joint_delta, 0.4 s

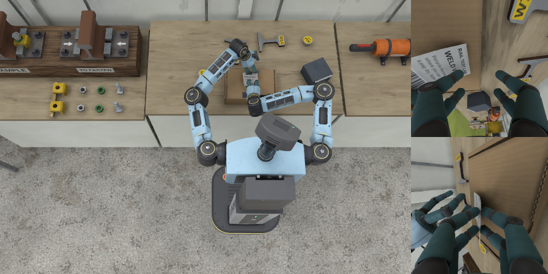R joints 95 14 -98 119 -140 98 106, 473 19 125, 80 -2 -60, -60 1 -80, 0, tips 19 -7 131, 19 10 131, -19 7 131, -19 -9 131. L joints 81 17 -67 67 -92 84 45, 582 3 123, 7 -43 -90, 100 -2 9, 53, tips 18 35 131, 19 -35 131, -19 -35 131, -19 35 131. Torso joints 593. Base. Camera -330 225 1789, 30 1 -95, 1 -100 -1

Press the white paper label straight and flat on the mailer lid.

R490497494502498501506517t500490500i500508500m500516499r500491500 L460527486554485469517499t500500500i500500500m500500500r500500500 B500500500
